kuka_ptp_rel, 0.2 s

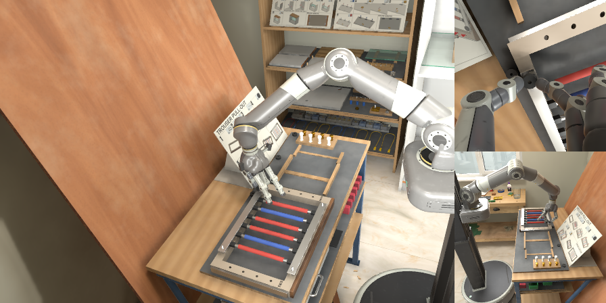R joints 26 60 37 78 -59 70 -141, 689 -52 949, -8 -3 -100, -79 62 5, 19, tips 0 -23 175, 30 105 172, 0 19 177, -30 95 176. Torso joints 878. Base. Camera 372 1226 2060, 26 -78 -58, -97 -23 -12

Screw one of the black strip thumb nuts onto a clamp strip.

PTP_REL {A1 0.51, A2 -0.96, A3 -1.37, A4 0.99, A5 4.33, A6 -3.17, A7 20.52}
GRIP(3.6)
SET_thumb({thumb_x 0.0, thumb_y -1.1, thumb_z 0.8})
SET_index({index_x 0.0, index_y -1.3, index_z 0.3})
